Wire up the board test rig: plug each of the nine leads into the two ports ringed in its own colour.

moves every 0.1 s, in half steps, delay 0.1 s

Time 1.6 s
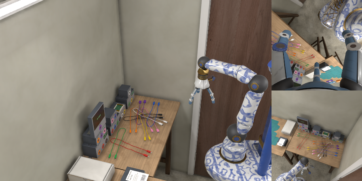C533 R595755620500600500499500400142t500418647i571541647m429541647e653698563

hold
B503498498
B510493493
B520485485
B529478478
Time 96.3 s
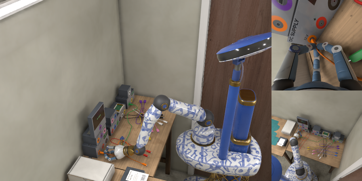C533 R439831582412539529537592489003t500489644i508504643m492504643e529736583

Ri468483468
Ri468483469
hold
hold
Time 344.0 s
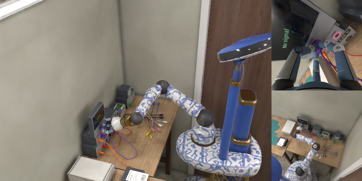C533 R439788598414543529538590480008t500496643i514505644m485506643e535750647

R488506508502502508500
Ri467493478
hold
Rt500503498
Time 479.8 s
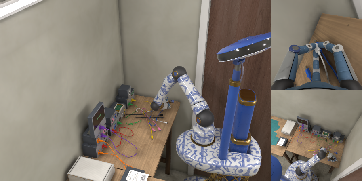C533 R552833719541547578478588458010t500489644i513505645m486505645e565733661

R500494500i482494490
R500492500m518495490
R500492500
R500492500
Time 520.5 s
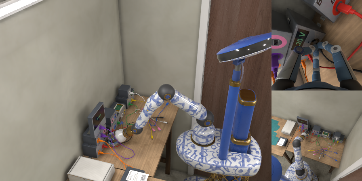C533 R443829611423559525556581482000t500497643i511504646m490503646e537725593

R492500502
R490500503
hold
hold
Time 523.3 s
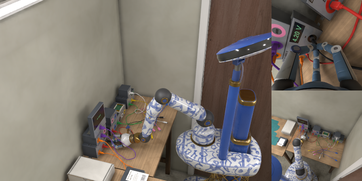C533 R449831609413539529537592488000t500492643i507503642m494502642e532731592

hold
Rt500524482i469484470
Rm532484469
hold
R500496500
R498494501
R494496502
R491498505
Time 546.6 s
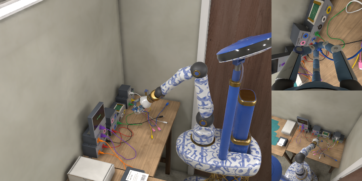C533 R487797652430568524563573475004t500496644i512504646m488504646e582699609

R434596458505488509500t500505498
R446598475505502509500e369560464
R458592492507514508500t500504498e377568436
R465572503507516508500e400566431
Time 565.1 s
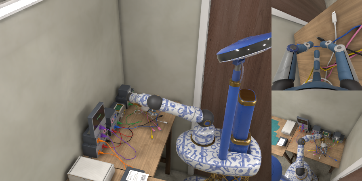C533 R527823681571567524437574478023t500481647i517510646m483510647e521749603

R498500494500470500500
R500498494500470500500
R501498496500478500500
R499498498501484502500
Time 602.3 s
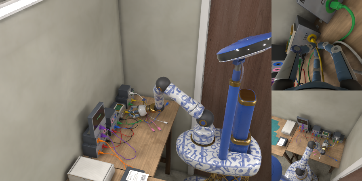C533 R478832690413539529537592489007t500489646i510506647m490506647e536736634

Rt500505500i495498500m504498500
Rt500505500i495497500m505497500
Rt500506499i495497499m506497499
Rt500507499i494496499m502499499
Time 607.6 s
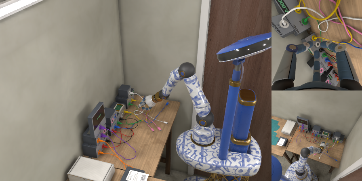C533 R501811682438567540491545411025t500480647i518511646m482511646e570704619

R530498488463548489500
R531498490467550488500
R531500490469552487500
R529502487470552486500
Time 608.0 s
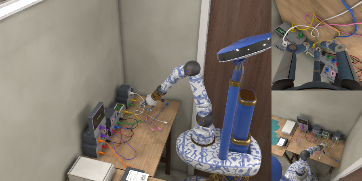C533 R508811680457581540461523411025t500480647i518511646m482511646e578701619

R527500487474552485500
R528500489477554482500
R526502490479556481500
R527502492481554481500
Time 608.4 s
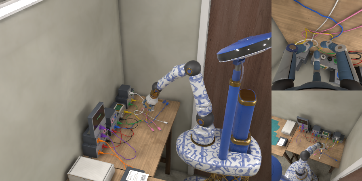C533 R515811678480591535431513428025t500480647i518511646m482511646e577701619

R527500492481556481500
R527500492483556480500
R525500494487556479500
R525502494487554479500
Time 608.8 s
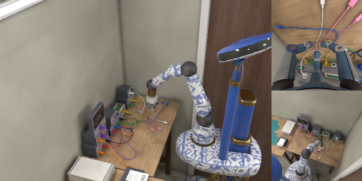C533 R521811676505597526410515459025t500480647i518511646m482511646e572704621

R525502494488554476500
R525502492488554475500
R523502493489554472500
R525504494488554470500
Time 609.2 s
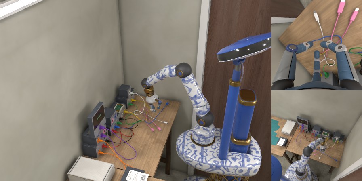C533 R526811674525596513404526490025t500480647i518511646m482511646e564708626

R526508496488550468500
R526510496486548469500
R523514495486542469500
R522518495487534471500
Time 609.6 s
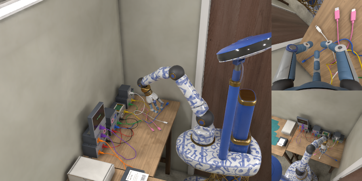C533 R533812672548587488417549525025t500480647i518511646m482511646e555716633

R518522496489522478500
R515526495491512486500
R513524496495506491500
R508520498
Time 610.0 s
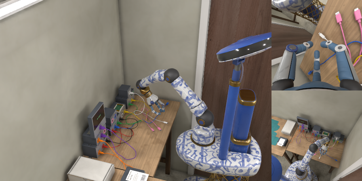C533 R537817670557577472431564535025t500480647i518511646m482511646e549725639

R504512499497500499500
hold
hold
R500500500
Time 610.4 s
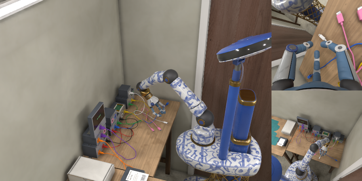C533 R538819670559575470433566534025t500480647i518511646m482511646e548727641

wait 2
R508514491
R514528483
R516534478
R514532479503502501500
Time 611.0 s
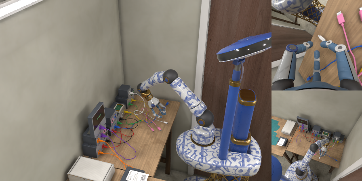C533 R539822668559575470433566534025t500480647i518511646m482511646e548727640

R517532480
R515532481
R511528488
R508522493
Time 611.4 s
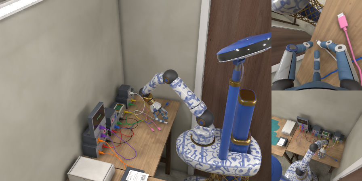C533 R543829664558576470433565535025t500480647i518511646m482511646e547727640

R506516498
R502512499
R500508500
Ri500501501
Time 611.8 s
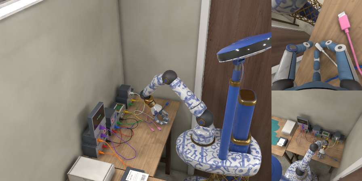C533 R544833663558576470433565535024t500480647i518509646m483509646e547728640

Rm499503501
Ri501503502
Rt500503500i499502502m501502502
R502500499t500505500i497500501m503501501
R502498499i496500501m503500501
Rt500505500i496499500m504500500
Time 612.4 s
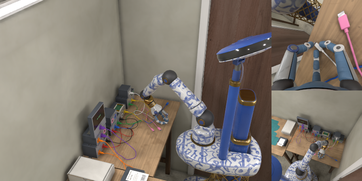C533 R544833663558576470433565535019t500483647i515507646m484508646e547728640

Rt500505500i495499500m504499500
Rm504498500
R500500500t500501499i497499499m502499499
Rt500502498i494497497m505498497
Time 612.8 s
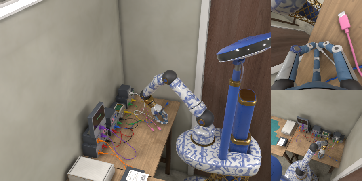C533 R544833663558576470433565535012t500488647i513507647m486507647e547728640

Rt500502498i494497496
Rm506498497
hold
Rm505499498
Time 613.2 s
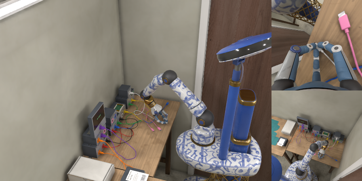C533 R544833663558576470433565535009t500490645i512504645m487506646e547728640

hold
R498496501
R498492501
R496486501t500501500m505499498
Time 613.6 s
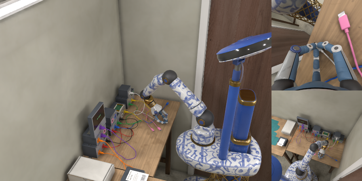C533 R543833663558576470433565535007t500490644i510504645m488505645e547728640

R496480501i496500499
R494476502
R494476502
R495478504
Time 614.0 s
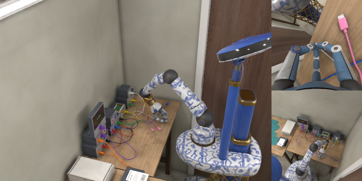C533 R543829663558576470433565535006t500491644i510504645m488505645e548726639

R497484503
R498490501
hold
R500498500
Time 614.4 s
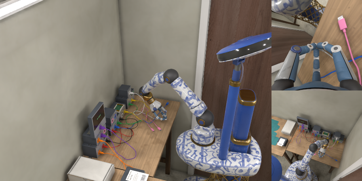C533 R542826664558576470433565535006t500491645i510504645m488505645e549725639

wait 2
R489500491500506500500
R479500481501512502500
R469500474503518501500
R463500468503524503500
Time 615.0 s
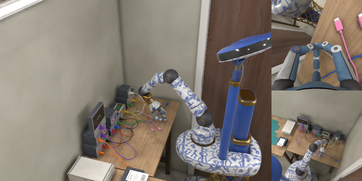C533 R540826662557576468434565538006t500491645i510504645m488505645e548725638

R455500464503528503500
R452500461503530503500
R451502459503532503500
R451504459502532506500
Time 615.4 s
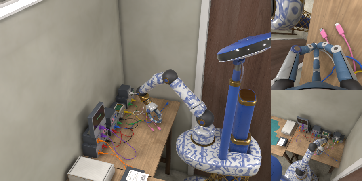C533 R531826654548578460441563551006t500491645i510504645m488505645e547725637

R457504465502532506500
R466504471504530505500
R474506479503528503500
R482506483503526503500
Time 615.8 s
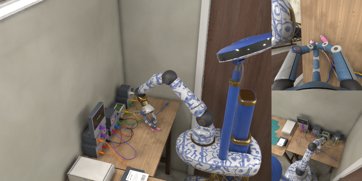C533 R521827647536580453453559565006t500491644i509505645m488505645e546725636

R489506491501522504500
R494504495501516504500
R500502500501510502500
hold
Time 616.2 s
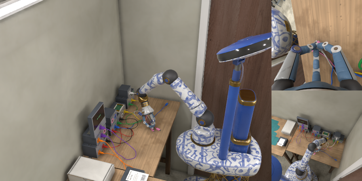C533 R518828644527582449462557573006t500491644i509505645m488505645e547724635

hold
hold
hold
hold
R499500498500492500500
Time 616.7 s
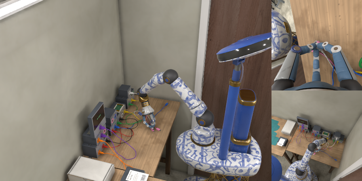C533 R518828644526582449463557573006t500491644i509505645m488505645e547724635

R499502496500484500500
R499504496500482500500
R499504496500484500500
R499506498499490498500
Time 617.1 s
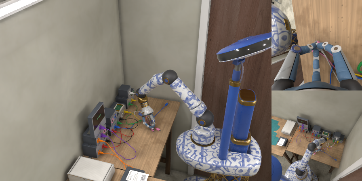C533 R518829644530582451457557570006t500491644i509505645m488505645e546724635

R500506500497494497500
R500506500
R500506500
hold
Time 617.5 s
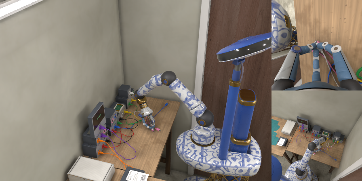C533 R518830644534581452454559567006t500491644i509505645m488504645e545726635

hold
R500502500
hold
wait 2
R503500501498506501500t500499500i497500499
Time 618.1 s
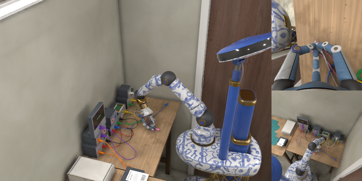C533 R518831644534581452454559567006t500491644i510504645m488504645e544727635

R503498501497512499500t500497501i500501500m502502500
R504500499497512497500t500495502i502503501m500503501
R501502497495510497500t500495502i503503501m499503502
R500504500492510496500i503503501m498503502
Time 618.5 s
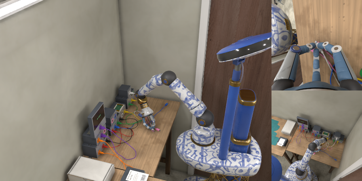C533 R518831644531580448460561569009t500487646i511506646m489505645e545727636

R501506502492510496500i503502501m498504502
R500506500492510496500i501501501
R500504500492508496500m499504501
R500504500492506496500
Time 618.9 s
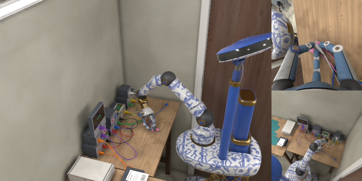C533 R518831644529576442466565568014t500485647i513508647m487507647e544729639

R498506501495502497500m500503501
R500504500497500499500
hold
Rm502502499
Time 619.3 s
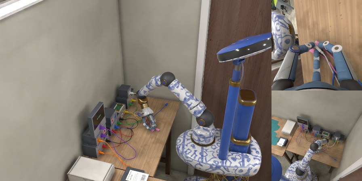C533 R518832644530574439468568566015t500485647i512505646m485508648e544731641

Ri501503501m503502499
Ri501504501m503501499
Rm504501499
Ri502505501
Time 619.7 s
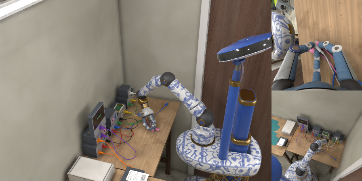C533 R518832644530574439468568566015t500485647i512505646m485509647e544731641

hold
R498502501500502500500t500498500i504506501m502501498
R497502499503502501500t500492500i509510501m497504498
R497502497505504503500t500487500i516514501m490508498
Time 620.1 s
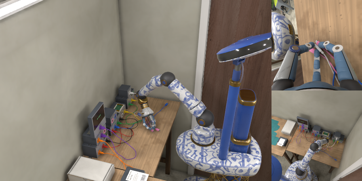C533 R518832644529574439469568567015t500484647i513506645m486509647e544731641

R494500494507504502500t500483500i523518501m483512499
R489500493508504504500t500484500i527521501m479513499
R487498492508504504500i513508500m484509500
R487500492509506503500i509505501m488506500
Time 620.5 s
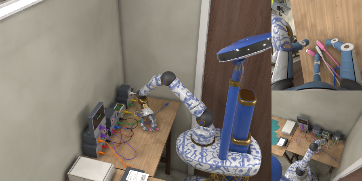C533 R517832643526577442469564570056t500465647i532519645m469519645e545729639

R486500490509508503500
R486500490510508505500m495503501
R486500490508506504500i503503502m499502502
R484500488504506501500m502501502
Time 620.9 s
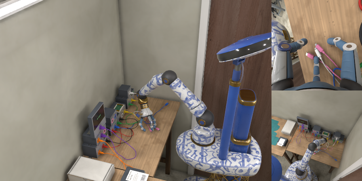C533 R514831641521581446471558576068t500462647i536521646m459522645e546726636

R482500489500508500500i501501502m505501502
R482500491500508500500i500501501m506500501
R485500492500506500500m507500501
R487500492500506500500i499501500m506499500
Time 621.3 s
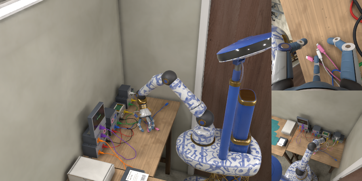C533 R511831639518582446475557578066t500462647i536521647m463522647e545725635

R487500492i499500500m505499500
R489500491499504503500m504499500
R491498492i499499500m501498500
R495498497500502500500
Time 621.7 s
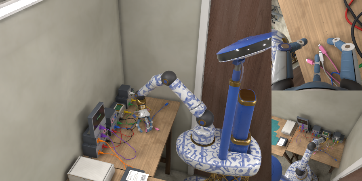C533 R508831637516582445477557579061t500462647i534521647m468520647e545725634

R496494499i499499500
R498490501
R500480500
R503474501t500503500i497498500m503498500
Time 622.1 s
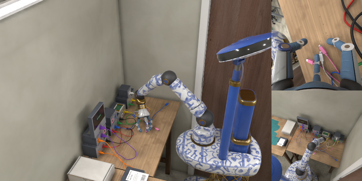C533 R507829637516582445478557579060t500462647i534520647m467519647e545725634

R504476513496500499500t500508500i493495500m508495500
R507484529491500497500t500512500i489493500m511493500
R508490537489500497500t500512500i489493500m512493500
R507492536491500497500t500502500i497498499m503498499
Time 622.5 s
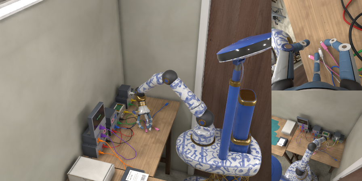C533 R508825641517580442479561577042t500471647i526515647m475514647e546724635

R505494523493500498500t500503499i495497498m505497498
R502496514t500504500i496498500m503499500
Rt500504499i496498499m504498499
hold
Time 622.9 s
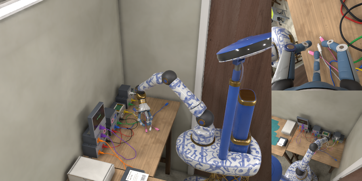C533 R509824645517577439479564574030t500477646i520512646m481511646e546727639

Rt500500501i499500500m500499500
Rt500502500i498499500m502499500
hold
Ri500499500m501500500
Rm499501500
Rt500500501
R500498500t500501501i499500501m501499501
R502486499500498500500t500501499i498499499m502498499
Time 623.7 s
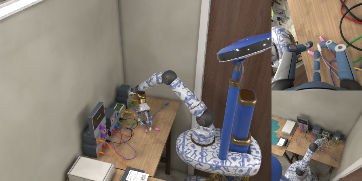C533 R509824645517577439479564574025t500479647i518510646m483510646e546727639

R504470501503494501500t500502499i497499499m503498499
R515466501512484505500t500501500i499500500m501500500
R527472500519472509500t500502500i498499500m502499500
R543484497525462511500
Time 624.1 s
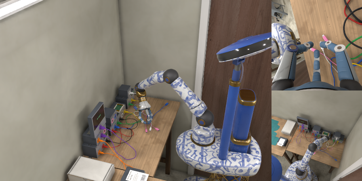C533 R511819646520581444472559576021t500481646i516510646m485509646e548724637

R556494497525456513500t500501500i500500501m500500501
R560500496523456514500
R553502496519462513500t500499501
R539516496513474508500m499500500
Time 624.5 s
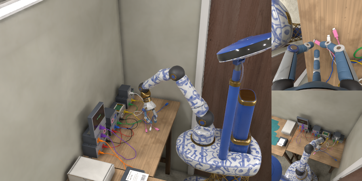C533 R523818645525590466445543572020t500482646i516509647m485509647e556713627

R524528497508484504500
R512530498504492501500
R504522499
R502512499
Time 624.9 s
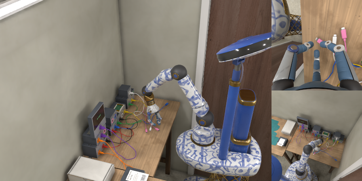C533 R527823645526593473436537568021t500481647i516510647m484509647e559711625

R500506500
hold
hold
R502510499
R503520497
